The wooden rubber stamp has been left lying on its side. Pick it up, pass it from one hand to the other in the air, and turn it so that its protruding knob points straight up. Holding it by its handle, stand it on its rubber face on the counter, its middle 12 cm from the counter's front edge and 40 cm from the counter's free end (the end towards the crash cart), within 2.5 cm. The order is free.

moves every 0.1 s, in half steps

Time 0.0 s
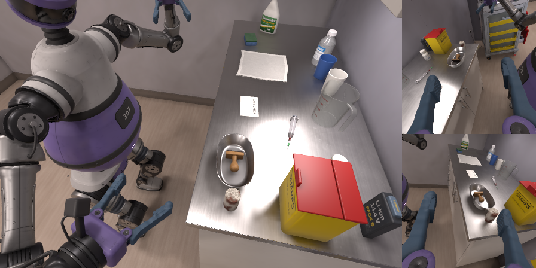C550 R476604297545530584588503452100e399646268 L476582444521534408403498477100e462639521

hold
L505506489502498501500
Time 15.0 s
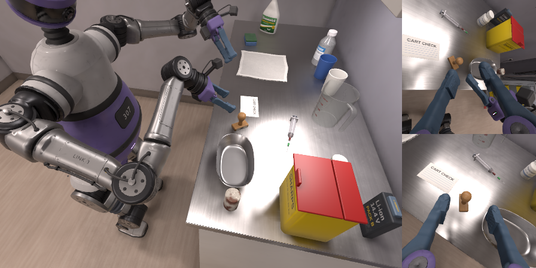C550 R526626389575564516521500402062e465619308 L527602417552564444514429431035e482616509

hold
hold
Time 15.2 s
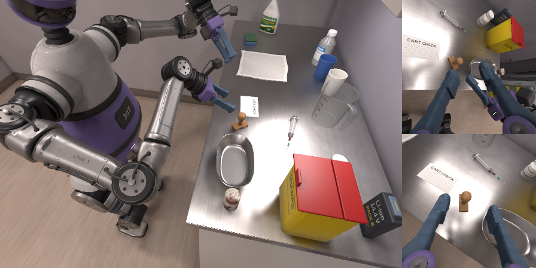C550 R526626389575564516521500402062e465619308 L527602417552564444514429431035e482616509

done
